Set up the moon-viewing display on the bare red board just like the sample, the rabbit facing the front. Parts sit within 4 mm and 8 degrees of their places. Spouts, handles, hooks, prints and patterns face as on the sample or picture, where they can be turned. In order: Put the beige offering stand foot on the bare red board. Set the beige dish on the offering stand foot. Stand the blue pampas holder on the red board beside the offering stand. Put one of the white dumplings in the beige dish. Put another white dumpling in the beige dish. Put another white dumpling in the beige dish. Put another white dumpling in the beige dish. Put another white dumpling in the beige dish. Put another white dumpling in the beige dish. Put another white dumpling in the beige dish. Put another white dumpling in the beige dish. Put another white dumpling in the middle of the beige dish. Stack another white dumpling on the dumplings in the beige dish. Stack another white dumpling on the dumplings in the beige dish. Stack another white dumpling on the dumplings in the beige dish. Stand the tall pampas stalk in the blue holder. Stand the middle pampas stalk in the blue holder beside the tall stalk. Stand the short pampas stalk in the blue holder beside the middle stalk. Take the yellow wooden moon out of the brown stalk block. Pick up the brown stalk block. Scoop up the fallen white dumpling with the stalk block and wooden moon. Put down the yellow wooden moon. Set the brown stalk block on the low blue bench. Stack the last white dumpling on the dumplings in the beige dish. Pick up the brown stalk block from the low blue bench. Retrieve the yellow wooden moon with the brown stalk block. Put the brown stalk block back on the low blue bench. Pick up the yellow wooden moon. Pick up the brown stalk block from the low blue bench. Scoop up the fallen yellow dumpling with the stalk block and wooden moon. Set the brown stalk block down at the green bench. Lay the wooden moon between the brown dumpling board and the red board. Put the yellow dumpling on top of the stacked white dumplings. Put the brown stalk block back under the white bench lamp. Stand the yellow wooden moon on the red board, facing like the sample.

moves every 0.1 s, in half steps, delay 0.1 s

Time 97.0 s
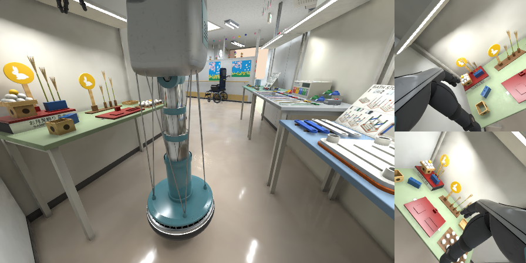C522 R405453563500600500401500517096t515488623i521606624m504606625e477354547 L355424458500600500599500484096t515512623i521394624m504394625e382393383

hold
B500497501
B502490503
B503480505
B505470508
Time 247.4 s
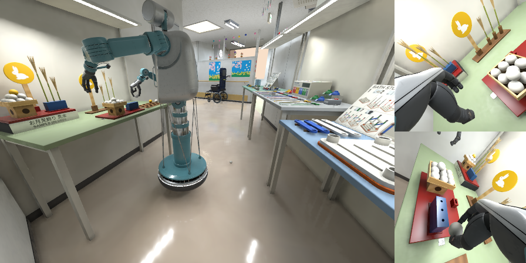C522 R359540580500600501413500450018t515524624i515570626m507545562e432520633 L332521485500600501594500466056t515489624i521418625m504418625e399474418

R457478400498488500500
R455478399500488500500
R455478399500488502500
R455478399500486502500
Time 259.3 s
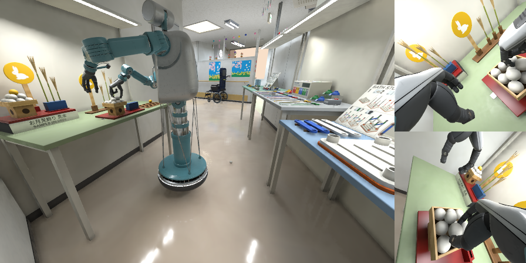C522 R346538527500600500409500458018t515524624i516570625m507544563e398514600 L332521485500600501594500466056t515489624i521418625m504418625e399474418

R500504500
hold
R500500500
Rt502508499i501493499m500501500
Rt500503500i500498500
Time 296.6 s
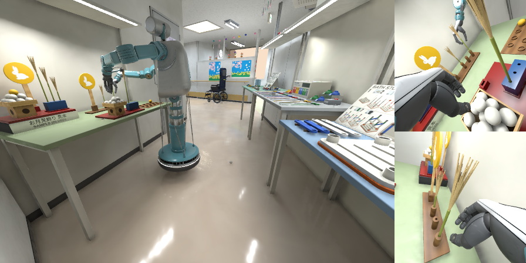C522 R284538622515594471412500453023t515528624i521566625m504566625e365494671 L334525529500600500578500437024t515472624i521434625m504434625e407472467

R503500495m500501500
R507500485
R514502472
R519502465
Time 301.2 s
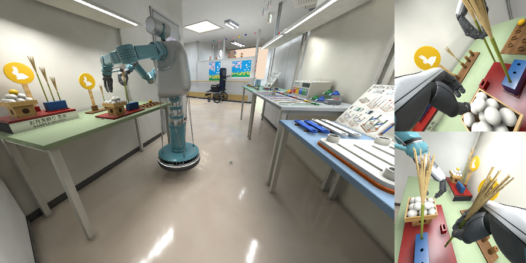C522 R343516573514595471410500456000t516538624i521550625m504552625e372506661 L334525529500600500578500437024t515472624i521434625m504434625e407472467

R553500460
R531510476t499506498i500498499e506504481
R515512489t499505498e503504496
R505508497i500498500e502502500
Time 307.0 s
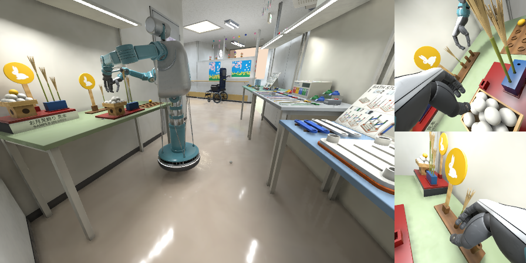C522 R303532594509592461402501479024t515527624i521567625m504566625e370502672 L334525529500600500578500437024t515472624i521434625m504434625e407472467

R410540500504514503500
R420544494502512502500
R442536493502510502500
R467524493
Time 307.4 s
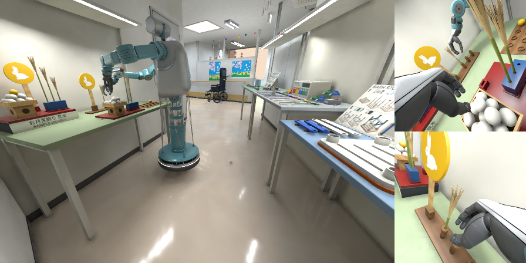C522 R283540595505592462401501488024t515527624i521567625m504566625e365496659 L334525529500600500578500437024t515472624i521434625m504434625e407472467

R485512495
hold
R500500500
hold
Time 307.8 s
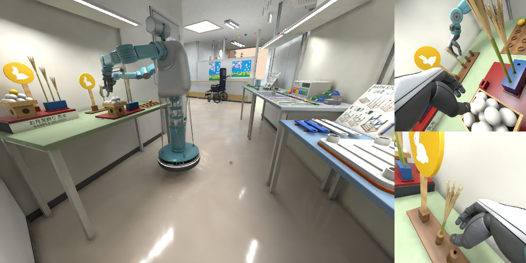C522 R279543595504593462400500490024t515527624i521567625m504566625e363493653 L334525529500600500578500437024t515472624i521434625m504434625e407472467

hold
R500500492
R500500482
R502500468
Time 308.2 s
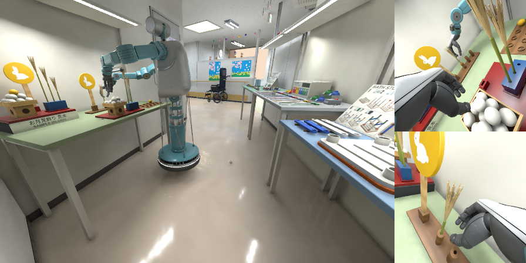C522 R279543594504593462400500490024t515527624i521567625m504566625e364494653 L334525529500600500578500437024t515472624i521434625m504434625e407472467

R504502460
R503500464e495484475
R503500476e493484486
R500500490
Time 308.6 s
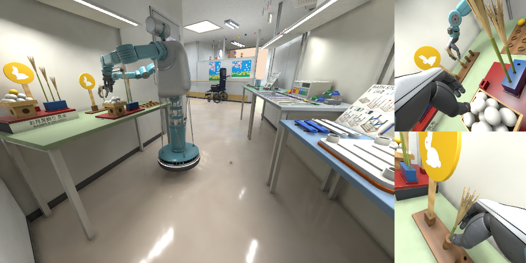C522 R280543587504593463400500490024t515527624i521567625m504566625e363491647 L334525529500600500578500437024t515473624i521434625m504434625e407472467

hold
hold
hold
Rt500505500i500495500m501495500
hold
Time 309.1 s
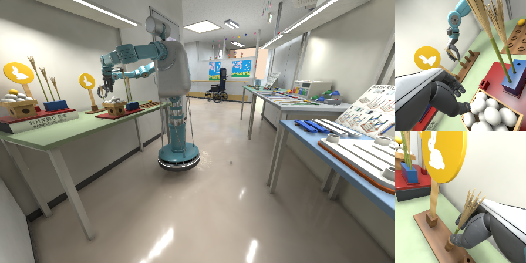C522 R280543586504593462400500490024t515527624i521566626m504566625e363490646 L334525529500600500578500437024t515472624i521434625m504434625e407472467

Ri500494500m500495500
Rt500504500i500494500m500495500
Rt500504500i500494500m500495500
Rt500504500i500494500m500495500
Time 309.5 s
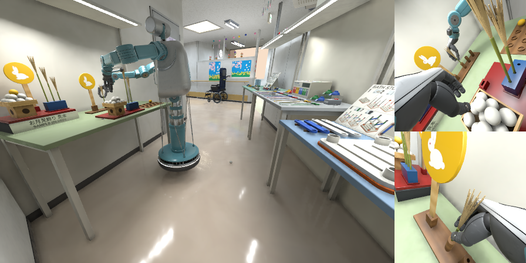C522 R280543586504593462400500490011t515533624i521559626m504559625e363490646 L334525529500600500578500437024t515472624i521434625m504434625e407472467

Rt500504500i500494500m500495500
Rt500504500i500494500m500495500
Rt500505500m500495500
Rt500503499i500497498m500500499
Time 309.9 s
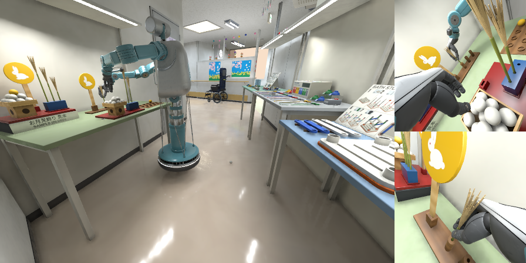C522 R280543586504593462400500490001t515537625i521553626m504553626e363490646 L334525529500600500578500437024t515472624i521434625m504434625e407472467

Rt500505498i500496498m500500499
R500500500
R500490500t501507498i500495499m500497499
R500476500m500496499e493490513
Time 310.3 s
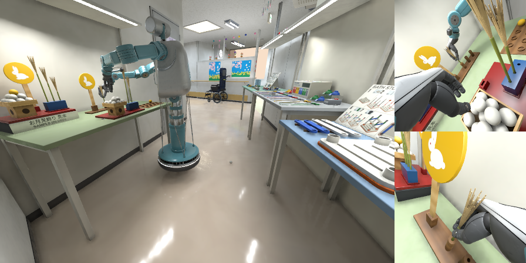C522 R280543586504593463400500490000t515538624i521551625m504553625e363490646 L334525529500600500578500437024t515472624i521434625m504434625e407472467

R500458500e488482520
R500440500e487478524
R502432500
R504432499t501508498
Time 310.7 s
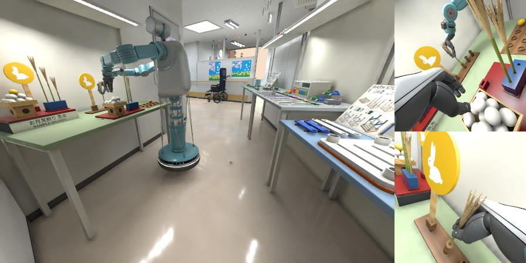C522 R280533586503593463400500490000t515537624i521550626m504552625e361487650 L334525529500600500578500437024t515472624i521434625m504434625e407472467

R519448496500498500500
R547470491500494500500
R574490488500490498500t500508498
R595496484500488498500t500509497i499496498
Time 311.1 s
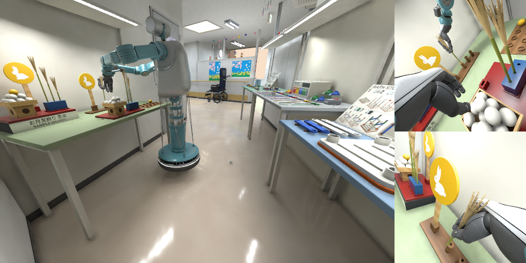C522 R286524584504593463401500488000t515538625i521550626m504552625e360486656 L334525529500600500578500437024t515472624i521434625m504434625e407472467

R608496481500486500500t501510497i499495498e516530550
R612496480500484500500e520532541
R612498480500484498500m501496498e521534529
R612496480500486498500t500509497e520530522
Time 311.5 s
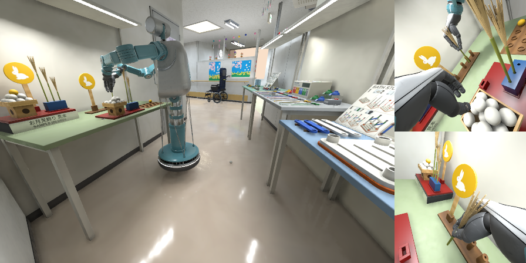C522 R309523581507593464402499478000t516538625i521550625m504552626e364493666 L334525529500600500578500437024t515472624i521434625m504434625e407472467

R612496480500486498500
R610496479500484498500
R610498479500484498500
R610498479500484498500
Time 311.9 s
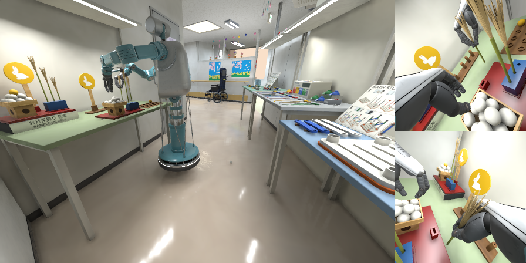C522 R332522577511593465405500468000t516538625i521550625m504552626e368499670 L334525529500600500578500437024t515472624i521434625m504434625e407472467

R606496480500486498500e511516496
R599496483500486498500e507512493
R576500487500490500500
R545510491500494500500
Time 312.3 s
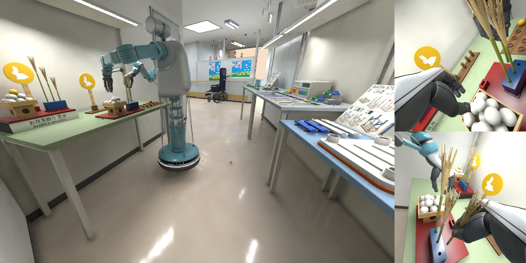C522 R354521573515593466409500459000t516538625i521550625m504552626e370503669 L334525529500600500578500437024t515472624i521434625m504434625e407472467

R519512496
R507506497498498498500
hold
hold
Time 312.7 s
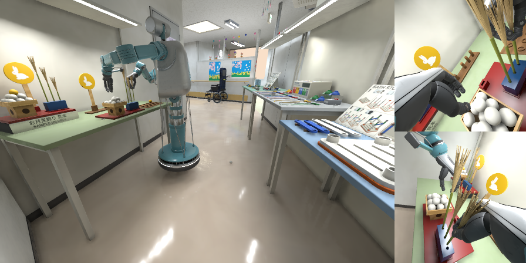C522 R359523572516593466410500457000t516538625i521550625m504552626e372505668 L334525529500600500578500437024t515472624i521434625m504434625e407472467

hold
R500506500504500501500
R500510500508500500500
R498514498511500498500
R499516496513500498500
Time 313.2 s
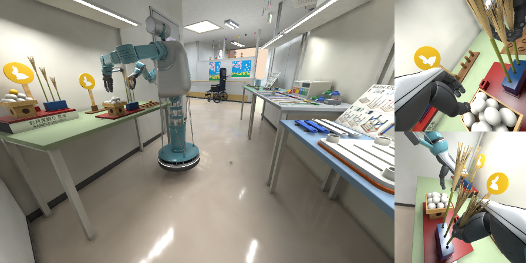C522 R358524572516593468410501457000t516538625i521550625m504552626e371505667 L334525529500600500578500437024t515472624i521434625m504434625e407472467

R500516498
R500514498504500501500
R500514500
R500510500
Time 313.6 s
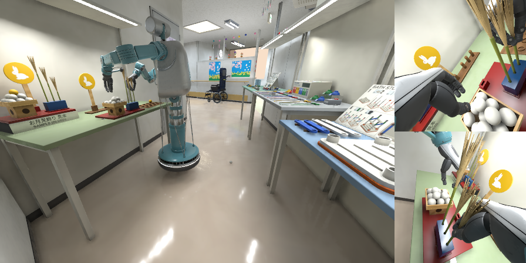C522 R358527572517595474410504457000t516538625i521550625m504552626e371505665 L334525529500600500578500437024t515472624i521434625m504434625e407472467

hold
Ri500496499m500495498
R500500500
hold
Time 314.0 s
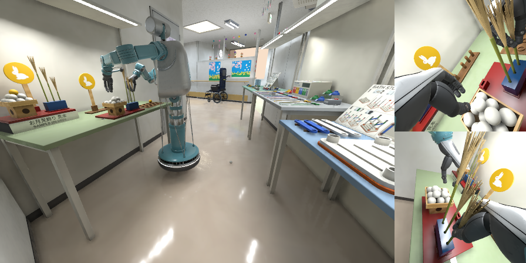C522 R358529572517595474410504457000t516538625i521550626m504552626e371505665 L334525529500600500578500437024t515472624i521434625m504434625e407472467

hold
R500512500
R500528498
R502542498
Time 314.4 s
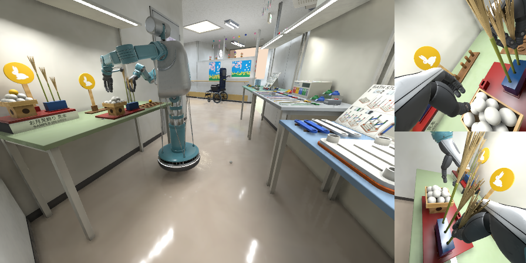C522 R358531572517595474410504457000t516538625i522550626m504552626e372505665 L334525529500600500578500437024t515472624i521434625m504434625e407472467

R500548500
R500544500
R500534500e507508507
R500518500
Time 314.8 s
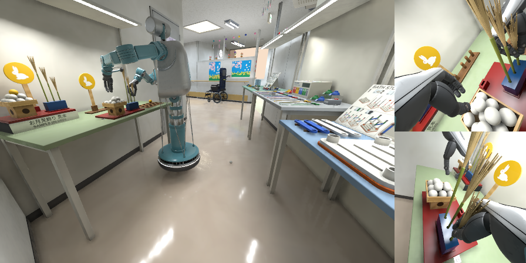C522 R359540572517595474410504457000t516538625i522550626m504552626e375509667 L334525529500600500578500437024t515472624i521434625m504434625e407472467

hold
R500502500
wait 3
Rt500508497m500496498
R500502500498500500500t500504499i500499499m500499499
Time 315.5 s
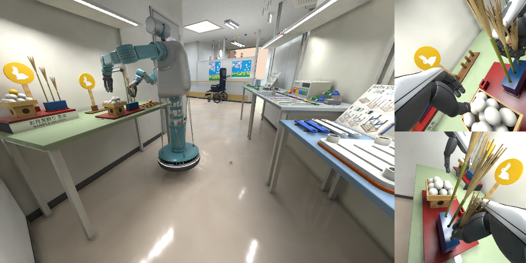C522 R358541572517595474410504457000t516538625i522550626m504552626e375509667 L334525529500600500578500437024t515472624i521434625m504434625e407472467

Rt500499500i500501500m500501500
Rt500499500m500502500
R500500500498500500500t500499500i500504501m500503501
R502500502496500499500t500499500m500503501
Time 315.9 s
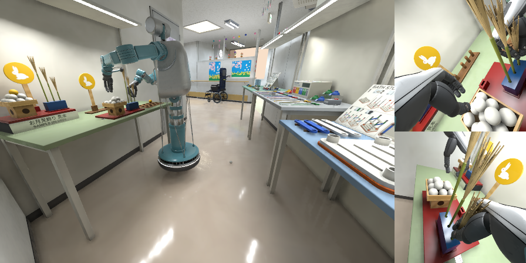C522 R358541572517595473410504457001t515535625i521549625m504552625e375510667 L334525529500600500578500437024t515472624i521434625m504434625e407473467

R503498505490500498500t500497499i500508500m500505500
R505498507482500496500t500491499i501515499m500510500
R505500507480500496500t500490499i500517499m500511499
R505498505482500496500t500495500i500512500m500508500
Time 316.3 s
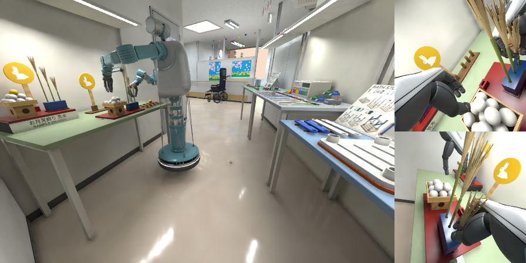C522 R359541572518593467410502457010t515532624i521556625m504558625e378511671 L334525529500600500578500437024t515472624i521434625m504434625e407472467

R504498503i499504500
R502500502496500499500t500501500
Ri500499500
hold
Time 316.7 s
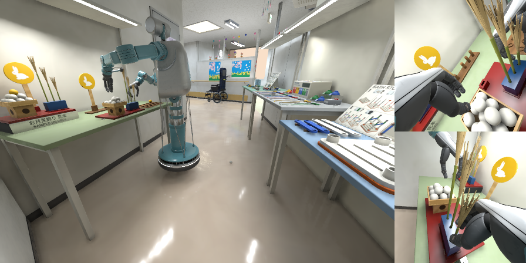C522 R360541573520589459410500457025t515526624i521567625m504566625e380512675 L334525529500600500578500437024t515472624i521434625m504434625e407472467

R498500498
R493502496
R486502497
R484502497
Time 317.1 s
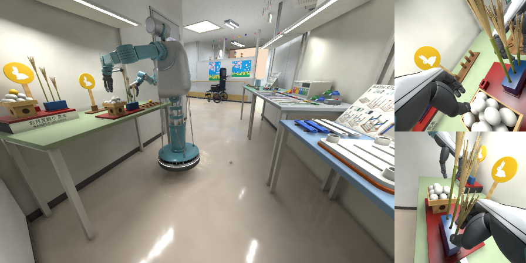C522 R359541572520589459410500457024t515527624i521566625m504566625e380512675 L334525529500600500578500437024t515472624i521434625m504434625e407472467

R485500495
R485500493
R489500494
R495500497
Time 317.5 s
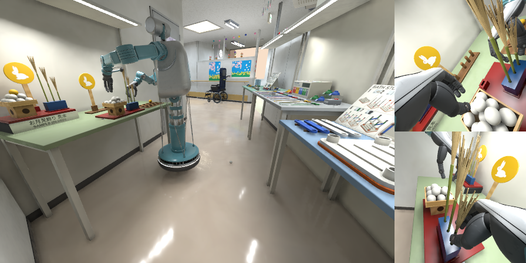C522 R356541571520589459410500457024t515527624i521566625m504566625e379512674 L334525529500600500578500437024t515472624i521434625m504434625e407472467

hold
R507498504
R517498506
R521498506
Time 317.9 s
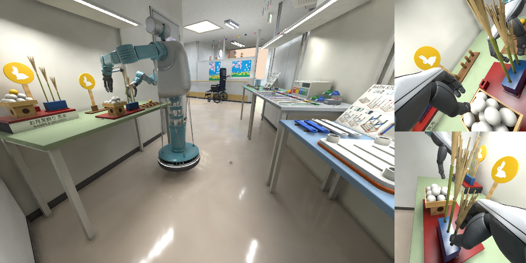C522 R356541571520589459410500457025t515527624i521566625m504566625e379512674 L334525529500600500578500437024t515472624i521434625m504434625e407472467

R521498506
R513500505
hold
hold
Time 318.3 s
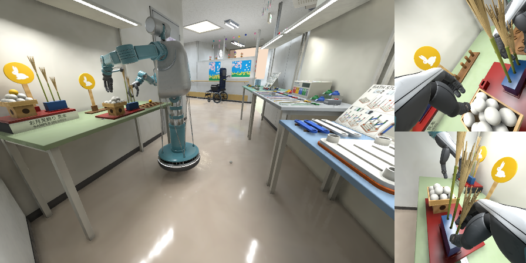C522 R360540573520589459410500457024t515527624i521566625m504566625e380513675 L334525529500600500578500437024t515472624i521434625m504434625e407472467

hold
R489500502t500494500i500507500m500507500 L489490506500498500500t500503500i500497500m500497500
R480500506t500489500i500512500m500512500 L475478511500496500500
R475502522t500484500i500516500m500516500e493484523 L455460522500492500500
R472500537t500482500i500517500m500517500 L439442531500490500500
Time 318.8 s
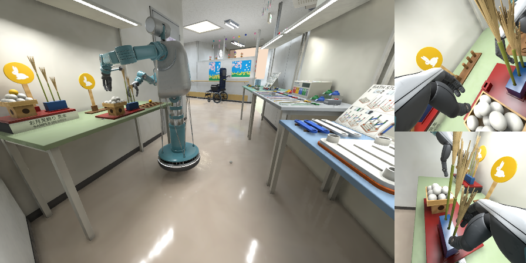C522 R357541574520589459410500457040t515519624i521575625m504575626e380512675 L331522530500600500579500439028t515475625i521431625m504431625e405473468

R456496544501492504500t500482500i500518500m500518500 L427432536500488500500
R440492543504484511500t500482500i500518500m500518500 L423428540500486500500
R423488540507476516500t500486500i500515500m500516500 L419426539500486500500
R415486536507472518500t500490499 L421428539500486502500
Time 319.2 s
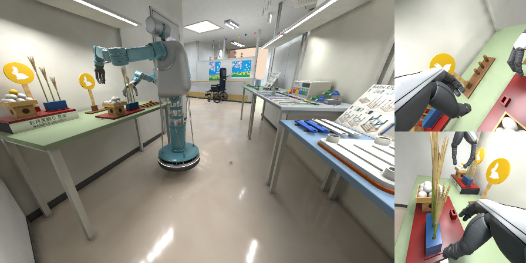C522 R347540582518591462414497450086t515497625i521598626m504597626e378506683 L315508538501600501584500446029t515475625i521431625m504431625e390473476

R409484537507470518500 L421428539500486502500e429468561
R409484539507470518500 L421428539498486502500
R407482536506470520500 L421426539500486502500
R409484537508468520500 L423428540500486500500
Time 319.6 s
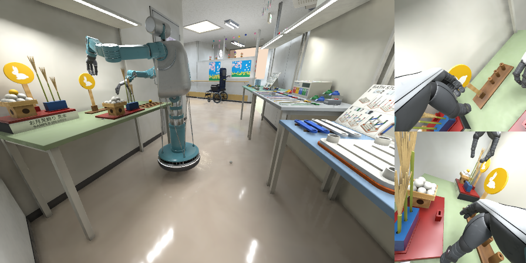C522 R327537591513595471427489432096t515490624i521604625m504604626e371494687 L298492546500600500589500455029t515475625i521431625m504431625e374467489

R409484537508468520500 L423428538500486500500
R411486537506470520500 L421428537500486502500
R411486537506470520500 L422430535499486504500
R411484537508468520500 L428434534500486502500
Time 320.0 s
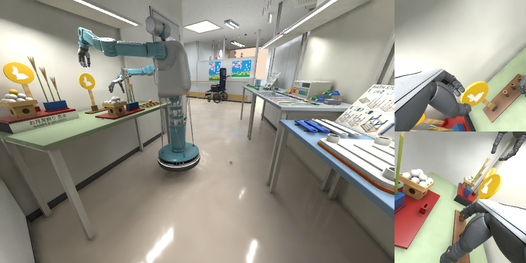C522 R308533599506597477446484417096t515490624i521604625m504604626e365487684 L282477554501600501593499464029t515475625i521431625m504431625e362457508

R414486534508470520500 L448452526500490502500
R422488531506474520500 L466470516500494502500
R444492523505480513500 L483486505
R464494515504488509500
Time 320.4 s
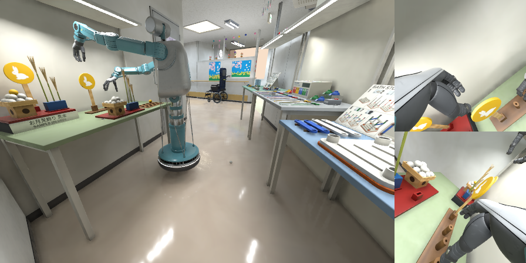C522 R290530606497598482467482407096t515490624i521604625m504604626e360483672 L272468559501600501595499470029t515475625i521431625m504431625e358445528

R482498509503494505500
hold
hold
R500502502
